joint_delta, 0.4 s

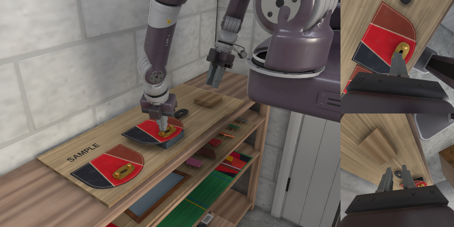R joints 21 22 74 64 -132 -26 51, 404 -243 116, 13 30 -95, -90 44 1, 27. L joints -9 31 77 54 66 20 52, 417 61 75, 10 -34 -94, -96 -28 0, 0. Torso joints 875. Base. Camera -61 722 539, 50 -73 -46, -83 -56 -1

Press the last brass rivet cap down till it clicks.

R498505493500495498507500 L497540495469507498496500 T499 B500500500
